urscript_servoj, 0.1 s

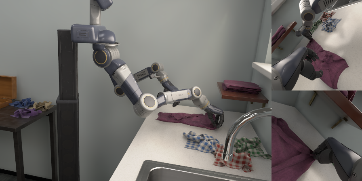R joints 33 49 -62 65 16 -49 35, 689 -235 943, 20 -3 -98, 97 -11 20, 0, tips 14 43 124, 22 49 125, 3 48 126, -12 47 121, -28 49 109. L joints -2 30 -28 95 25 -84 -12, 486 -32 1001, 2 -2 -100, -66 75 -2, 44, tips 15 -17 125, 21 -76 125, 4 -76 126, -13 -76 122, -27 -79 109. Torso joints 682. Base. Camera 12 -1367 1442, 18 95 -25, 98 -18 5
servoj([0.5801, 0.8545, -1.0837, 1.1274, 0.2720, -0.8624, 0.6163]) # right
rq_move(255) # right
set_thumb([0.014, 0.043, 0.124]) # right
set_index([0.022, 0.049, 0.125]) # right
set_middle([0.003, 0.048, 0.126]) # right
set_ring([-0.012, 0.047, 0.121]) # right
set_little([-0.028, 0.049, 0.109]) # right
servoj([-0.0406, 0.5310, -0.4822, 1.6525, 0.4289, -1.4577, -0.2092]) # left
rq_move(138) # left
set_thumb([0.015, -0.017, 0.125]) # left
set_index([0.021, -0.076, 0.125]) # left
set_middle([0.004, -0.076, 0.126]) # left
set_ring([-0.013, -0.076, 0.122]) # left
set_little([-0.027, -0.079, 0.109]) # left
set_torso([0.682])
set_base([0.000, 0.000, 0.0000])

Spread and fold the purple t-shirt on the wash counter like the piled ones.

servoj([0.5790, 0.8547, -1.0834, 1.1260, 0.2707, -0.8619, 0.6179]) # right
set_thumb([0.020, 0.081, 0.101]) # right
set_index([0.018, 0.026, 0.113]) # right
set_middle([0.006, 0.036, 0.119]) # right
set_ring([-0.012, 0.048, 0.121]) # right
servoj([-0.0503, 0.4891, -0.4988, 1.6987, 0.4063, -1.4780, -0.1928]) # left
set_ring([-0.013, -0.077, 0.122]) # left
set_base([0.000, 0.000, -0.0004])
